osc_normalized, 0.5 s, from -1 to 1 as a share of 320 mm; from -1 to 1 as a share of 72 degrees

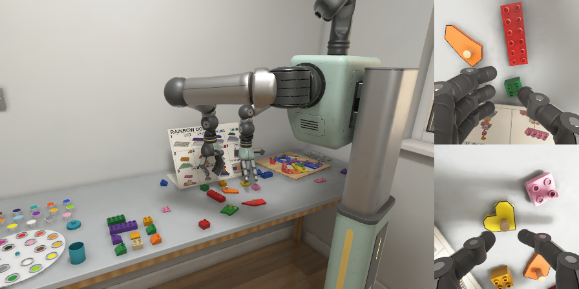R 462 -75 58, -6 3 -100, -84 53 7, 24, tips 0 -22 145, 23 102 129, 0 20 147, -23 103 129. L 510 109 110, -2 -6 -100, 26 96 -7, 24, tips 0 22 145, 23 -20 146, 0 -20 147, -23 -20 147. Base. Camera -341 912 608, 68 -67 -30, -69 -72 3

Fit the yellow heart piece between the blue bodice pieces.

[0.002, -0.006, -0.003, 0.000, 0.000, 0.000, 0.61, 0.000, 0.000, 0.000, 0.000, 0.000, 0.000, 0.000, 0.000, 0.000, 0.000, 0.000, 0.000, 0.000, 0.000, 0.000, 0.000, 0.000, 0.000, 0.61, 0.000, 0.000, 0.000, 0.000, 0.000, 0.000, 0.000, 0.000, 0.000, 0.000, 0.000, 0.000, 0.000, 0.000, 0.000]
